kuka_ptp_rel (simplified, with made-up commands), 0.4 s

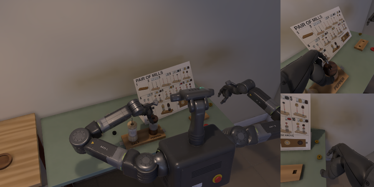R joints 136 100 -119 110 -96 59 -139, 447 -461 104, 13 37 -92, 94 -35 -1, 34, tips 15 13 124, 15 81 126, 6 43 74, -10 41 66, -21 40 59. L joints 99 46 -79 127 74 -63 71, 421 32 141, -14 -36 -92, -93 36 0, 37, tips 15 -12 124, 15 -82 125, 7 -45 63, -10 -43 56, -22 -42 51. Torso joints 203. Base. Camera -531 452 1164, 73 -27 -63, -36 -93 -2

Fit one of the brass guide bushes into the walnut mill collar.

R: PTP_REL {A1 -5.25, A2 -7.58, A3 -4.90, A4 -4.98, A5 -2.27, A6 -10.63, A7 5.50}
R: GRIP(34.8)
R: SET_thumb({thumb_x -0.3, thumb_y -1.4, thumb_z 0.0})
R: SET_index({index_x -1.2, index_y 0.3, index_z 0.0})
L: PTP_REL {A1 3.45, A2 6.93, A3 4.55, A4 -0.18, A5 9.43, A6 -3.13, A7 -5.83}
L: GRIP(47.1)
L: SET_thumb({thumb_x -0.1, thumb_y 4.8, thumb_z 0.0})
L: SET_index({index_x 0.0, index_y -5.3, index_z 0.0})
L: SET_middle({middle_x 0.0, middle_y 1.2, middle_z 8.8})
L: SET_ring({ring_x 0.4, ring_y 1.5, ring_z 5.2})
L: SET_little({little_x -0.2, little_y 1.7, little_z 5.4})
